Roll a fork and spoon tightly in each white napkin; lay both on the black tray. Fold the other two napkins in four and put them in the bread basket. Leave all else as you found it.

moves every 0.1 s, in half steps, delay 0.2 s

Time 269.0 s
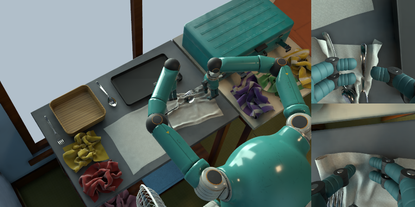C558 R580915526503600496552495415026t500476647i512520648m488519646e653856525 L528906517499600499472501596018t500519629i512483630m488483630e511850444

R491460489483500489500t500503499
R481470484481500488500
R470478478481500488500
R456482471483500489500
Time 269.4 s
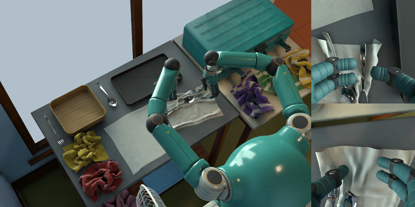C558 R579907524510598484551481416042t500469646i512529647m488528646e648853524 L528906517499600499472500596018t500519629i512483630m488483630e511850444

R456488471485500489500
R464494475489500491500
R479500486494500496500
hold
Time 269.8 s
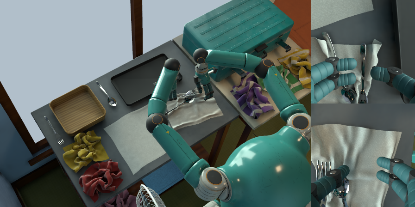C558 R571903518518594472548467419041t500470646i512529647m488528646e635853521 L528906517499600499472501596018t500519629i512483630m488483630e511850444

R498500500
R500500500
hold
R494500498498502504500 L502506500
R486500495493504510500 L504514500
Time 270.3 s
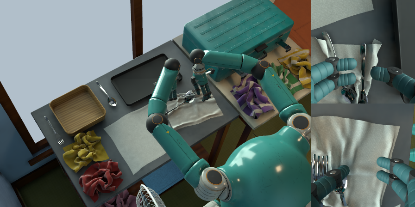C558 R569903516519594471548465420041t500470646i512529647m488528646e631853519 L528906517499600499472500596018t500519629i512483630m488483630e511850444

R479504492491504513500 L504522498502500498500
R477506492491506517500e508508505 L504526498
R477508490490508519500e518512505 L504526498
R479508490488508519500e520516506 L504526500
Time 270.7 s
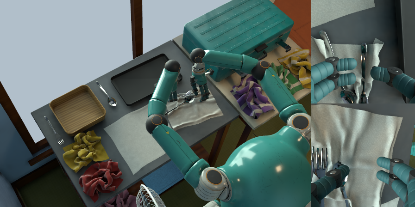C558 R566904515511593466549465420041t500470646i512529647m488528646e631855519 L528909516500600500471500596018t500519629i512483630m488483630e511851444

R481512490491506517500 L502524500
R485516493493504512500 L500526498
R487518493495504508500 L500520500
R488524493 L500522500
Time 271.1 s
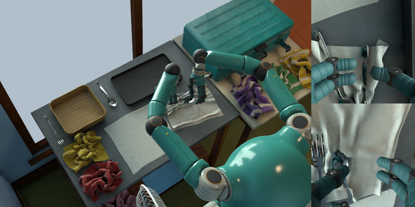C558 R561906513497591459549466420041t500470646i512529647m488528646e634858521 L529914516500600500472500596018t500519629i512483630m488483630e511854444

R492524495 L500518502
R496518496 L500512502
R498512498 L500508500
hold
